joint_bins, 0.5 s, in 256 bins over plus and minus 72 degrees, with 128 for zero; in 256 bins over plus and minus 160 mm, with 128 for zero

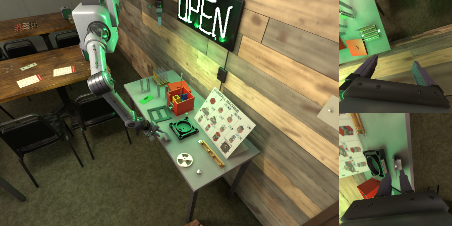R joints 53 76 -123 90 16 3 -17, 372 -467 821, 56 28 -78, -70 -35 -63, 24. L joints -12 122 4 107 -70 27 117, 395 506 1211, 0 0 -100, 0 100 0, 94. Torso joints 547. Base. Camera 398 -1336 1854, 3 72 -70, 100 -5 0

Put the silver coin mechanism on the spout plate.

125 123 129 125 130 124 132 66 128 128 128 128 128 128 128 255 128 128 128 128
